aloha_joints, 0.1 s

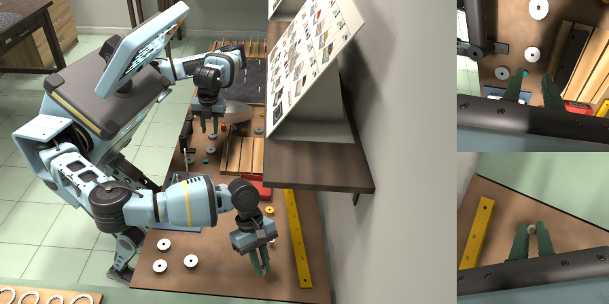R joints 133 27 -98 64 -111 80 75, 746 -284 51, 39 -30 -87, -59 -81 1, 15. L joints 136 36 -77 123 107 -101 15, 403 126 116, 0 1 -100, 97 26 0, 31. Torso joints 248. Base. Camera 865 -768 862, -31 70 -65, 92 39 -1
[2.368, 0.630, -1.344, 2.150, 1.860, -1.770, 0.255, 0.28, 2.325, 0.478, -1.703, 1.113, -1.939, 1.404, 1.302, 0.13, 0.248, 0.000, 0.000, 0.000]

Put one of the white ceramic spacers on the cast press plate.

[2.368, 0.630, -1.344, 2.150, 1.860, -1.770, 0.256, 0.28, 2.366, 0.631, -1.682, 1.402, -1.916, 1.399, 1.191, 0.00, 0.248, 0.000, 0.000, 0.000]
